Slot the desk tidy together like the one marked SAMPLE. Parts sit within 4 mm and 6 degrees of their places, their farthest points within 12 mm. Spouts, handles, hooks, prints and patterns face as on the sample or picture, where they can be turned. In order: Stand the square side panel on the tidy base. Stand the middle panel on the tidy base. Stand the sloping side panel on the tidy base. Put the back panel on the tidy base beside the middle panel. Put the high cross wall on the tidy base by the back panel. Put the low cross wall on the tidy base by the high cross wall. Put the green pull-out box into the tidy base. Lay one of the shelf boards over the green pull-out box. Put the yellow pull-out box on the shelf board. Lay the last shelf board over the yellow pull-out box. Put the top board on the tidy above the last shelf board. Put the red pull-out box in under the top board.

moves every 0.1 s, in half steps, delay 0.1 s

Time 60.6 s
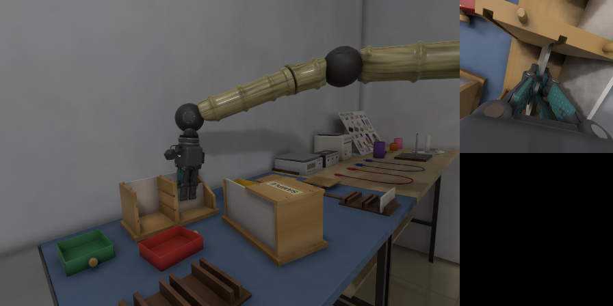C510 R464562432490599492439500579007e586473444

hold
hold
R502494503
R502476503
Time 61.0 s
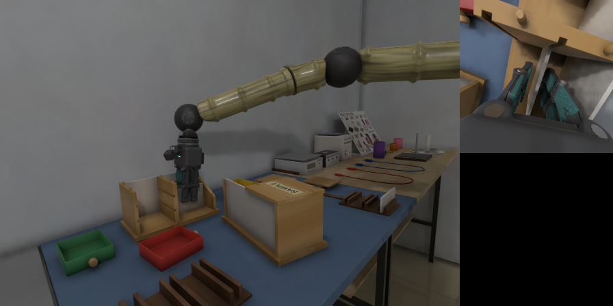C510 R464562432490599492439500579026e585473443

R501454502
R500426500e506462506
R503410498e510452508
R511414498e515446512
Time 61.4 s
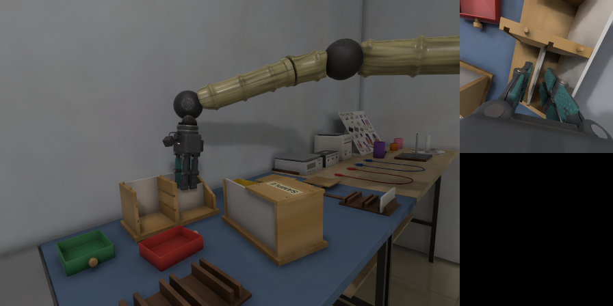C510 R464550432490599492439500580026e586468445

R521430496e521450520
R537450497
R552466499499498498515
R573484497
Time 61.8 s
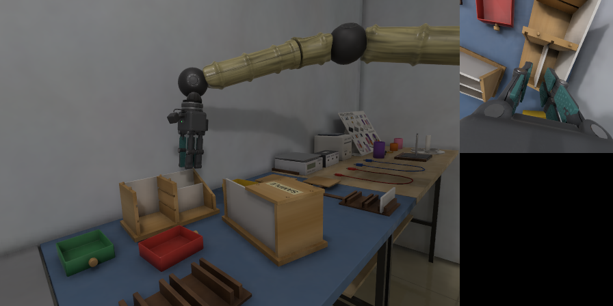C510 R472535432490599492439500579030e594453452

R588498494
R599508494502498499500e565454562
R606512494e570460562
R609514494
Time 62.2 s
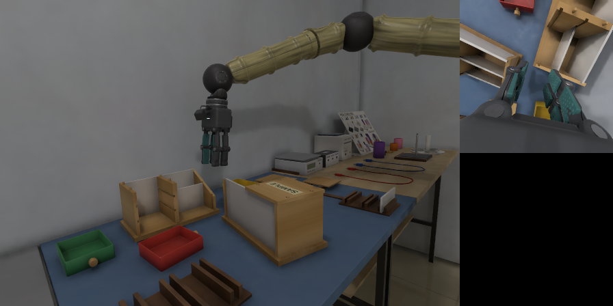C510 R490536431490599493438499579041e604444462

R609514494498498497500
R609514494e565466543
R612516495501498497500e567470542
R610516496501498497500e562472535
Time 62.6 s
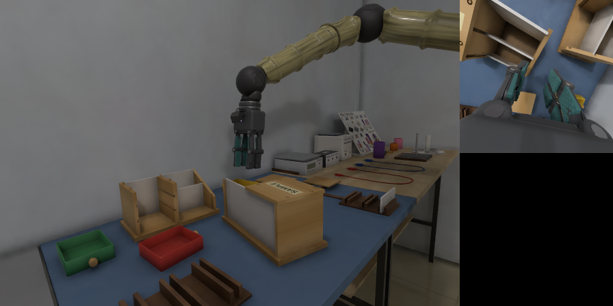C510 R514539429491599493437500578041e620435473

R608516493e563474533
R607514491501498497500e563474530
R608514493501496497500
R609514494
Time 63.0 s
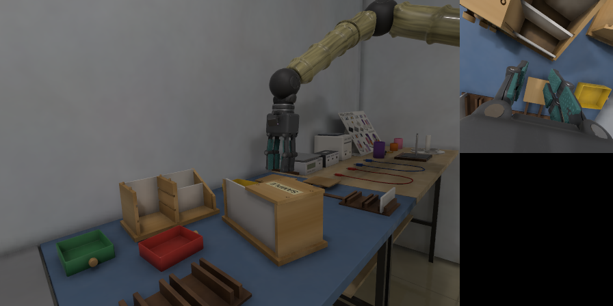C510 R541542427491599493436499577041e638426481

R611516493501498497500e563478525
R611516493e562484524
R608516495501498497500e561482519
R609516494e563484518
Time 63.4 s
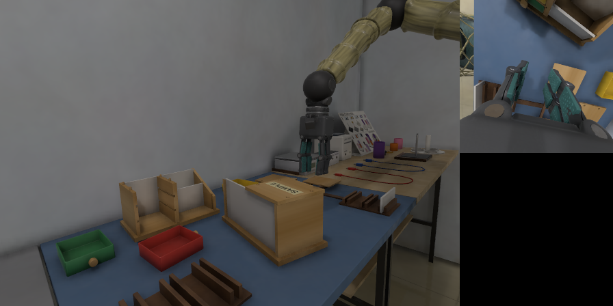C510 R565546426492599494435499576041e652421486

R608514493501498497500e563486518
R608514493
R608514493501498497500
R608514493e564494517
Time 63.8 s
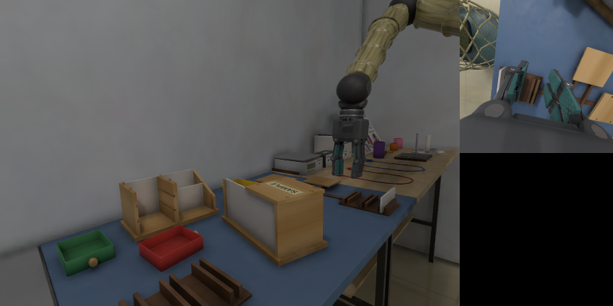C510 R589549425492600494434499575041e666418489

R605514495501498497500
R593514495
R573514494501498497500
R547522495e521514513
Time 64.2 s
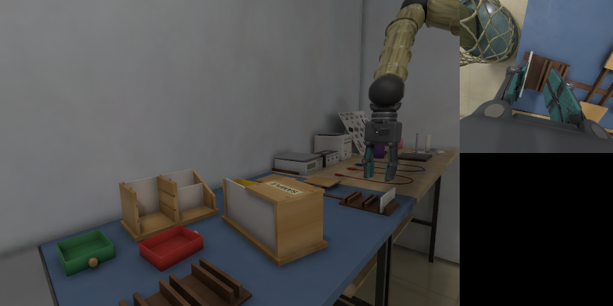C510 R607551424493600494433500574041e676417492

R523526499
R510520501499500498500
hold
hold
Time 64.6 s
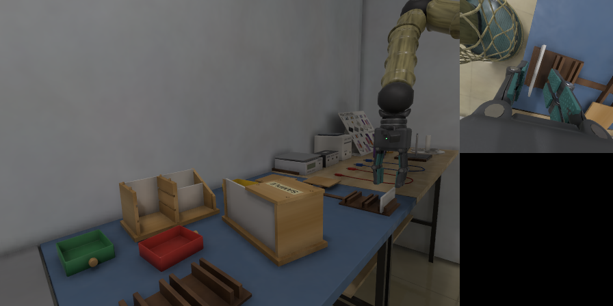C510 R613556423494600494433501574041e678420494

hold
hold
hold
hold
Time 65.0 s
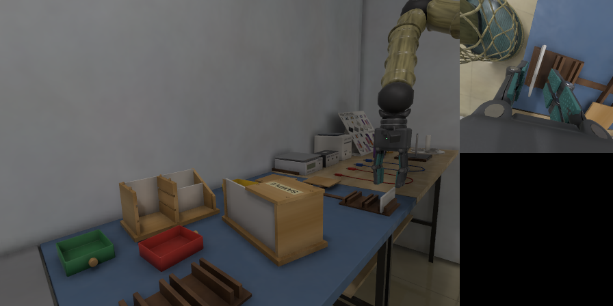C510 R613556423494600494433501574041e678420494

R498512501500500500490
R498526501500500500482
R500540500
R500544500
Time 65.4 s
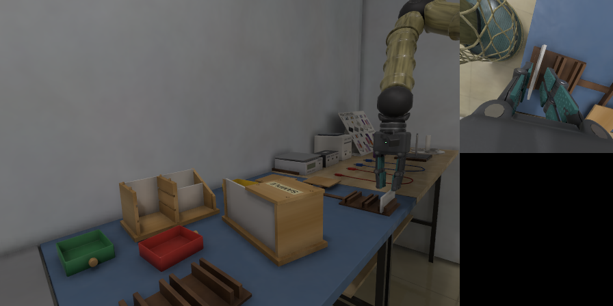C510 R612559424494600494433501574022e676422494

R500538500e479532512
R500526500e487526509
R502514499
hold
